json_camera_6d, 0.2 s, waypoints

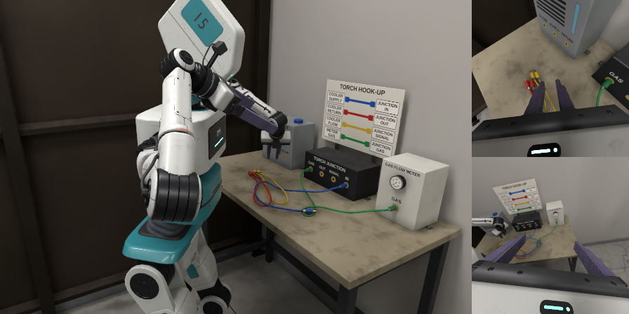R 61 -109 886, 72 32 61, 37 56 -74, 128. L 176 -6 1625, 0 56 83, 100 2 -1, 28. Base. Camera 1470, 1 -95 -33
{"right": {"position": [0.061, -0.109, 0.886], "rotation": [0.582, -0.760, -0.289, 0.370, 0.564, -0.738], "gripper": 0.128}, "left": {"position": [0.176, -0.006, 1.625], "rotation": [0.026, -0.828, 0.560, 1.000, 0.021, -0.015], "gripper": 0.028}, "base": [0.000, 0.000, 0.000]}

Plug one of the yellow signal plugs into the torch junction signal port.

{"right": {"position": [0.062, -0.109, 0.886], "rotation": [0.582, -0.761, -0.289, 0.370, 0.563, -0.739], "gripper": 0.128}, "left": {"position": [0.151, -0.002, 1.632], "rotation": [-0.097, -0.832, 0.546, 0.991, -0.028, 0.134], "gripper": 0.028}, "base": [0.000, 0.000, 0.000]}
